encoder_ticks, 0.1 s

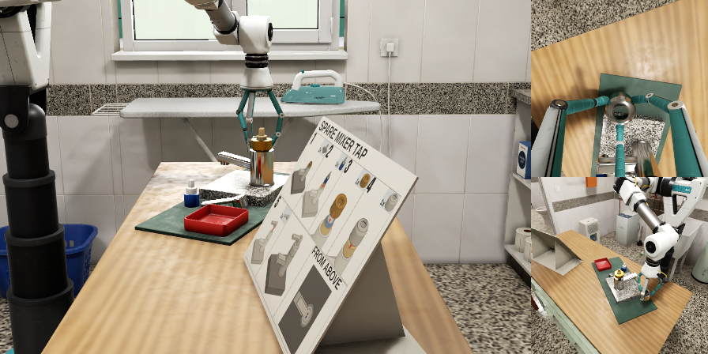R joints 97 -5 -117 80 103 -65 125, 553 161 93, -1 0 -100, 71 -70 0, 49, tips 0 -29 198, 27 17 199, -27 17 199. Torso joints 488. Camera 656 -1568 484, -5 96 -27, 100 5 0
3157,1993,717,2962,3221,1314,3468,49,0,-29,198,27,17,199,-27,17,199,488

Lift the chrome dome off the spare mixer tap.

3114,1950,676,2912,3207,1355,3687,34,0,10,184,-25,-15,172,25,-14,172,487
